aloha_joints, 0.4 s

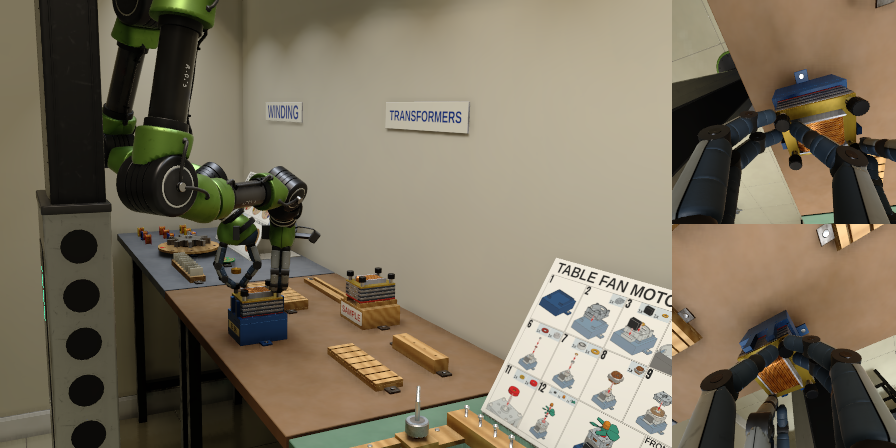R joints -31 -21 111 28 -61 137, 306 -31 949, -5 1 -100, -39 -92 1, 10, tips 0 -15 144, 12 8 143, -12 16 147. L joints -61 -31 117 -27 -56 -130, 225 30 947, -4 -4 -100, 93 -36 -2, 10, tips 0 15 144, 12 -17 146, -12 -8 145. Torso joints 833. Base. Camera -216 -1375 1340, 43 88 -17, 90 -44 2
[-1.063, -0.542, 2.040, -0.465, -0.971, -2.268, 0.08, 0.000, 0.015, 0.144, 0.012, -0.017, 0.146, -0.012, -0.008, 0.145, -0.535, -0.366, 1.936, 0.485, -1.064, 2.394, 0.08, 0.000, -0.015, 0.144, 0.012, 0.008, 0.143, -0.012, 0.016, 0.147, 0.833, 0.000, 0.000, 0.000]

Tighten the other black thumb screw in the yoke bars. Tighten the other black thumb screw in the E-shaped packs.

[-1.209, -0.397, 1.952, -0.680, -1.675, -1.334, 0.08, 0.000, 0.014, 0.144, 0.012, -0.015, 0.146, -0.012, -0.010, 0.144, -0.483, -0.205, 1.807, 0.687, -1.694, 1.552, 0.08, 0.000, -0.013, 0.144, 0.012, 0.010, 0.144, -0.012, 0.017, 0.147, 0.833, 0.000, 0.000, 0.000]
